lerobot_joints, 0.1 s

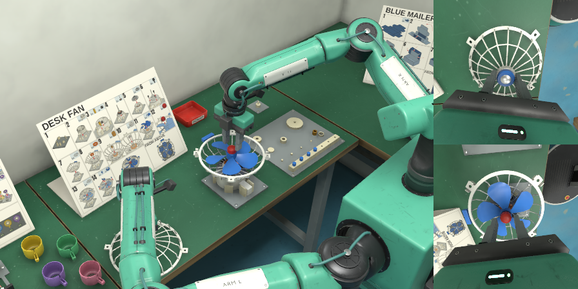R joints 120 7 -114 83 -57 76 152, 585 50 163, 1 0 -100, -100 -8 -1, 36. L joints 99 67 -99 104 93 -88 109, 556 407 58, 0 -1 -100, -96 29 0, 41. Torso joints 493. Base. Camera -219 899 1168, 54 -53 -65, -69 -72 1
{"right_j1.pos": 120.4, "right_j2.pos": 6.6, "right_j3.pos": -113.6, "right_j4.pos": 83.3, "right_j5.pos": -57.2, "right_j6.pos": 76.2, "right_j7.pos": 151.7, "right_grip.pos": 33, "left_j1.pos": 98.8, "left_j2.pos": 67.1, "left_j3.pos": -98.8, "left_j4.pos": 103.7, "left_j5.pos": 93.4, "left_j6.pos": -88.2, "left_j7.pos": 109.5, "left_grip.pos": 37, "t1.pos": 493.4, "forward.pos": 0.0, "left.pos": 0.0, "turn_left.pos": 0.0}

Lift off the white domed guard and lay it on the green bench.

{"right_j1.pos": 119.9, "right_j2.pos": 6.6, "right_j3.pos": -114.3, "right_j4.pos": 83.5, "right_j5.pos": -57.2, "right_j6.pos": 75.4, "right_j7.pos": 153.7, "right_grip.pos": 33, "left_j1.pos": 98.8, "left_j2.pos": 67.1, "left_j3.pos": -98.8, "left_j4.pos": 103.8, "left_j5.pos": 93.4, "left_j6.pos": -88.1, "left_j7.pos": 109.5, "left_grip.pos": 29, "t1.pos": 493.3, "forward.pos": 0.0, "left.pos": 0.1, "turn_left.pos": 0.0}
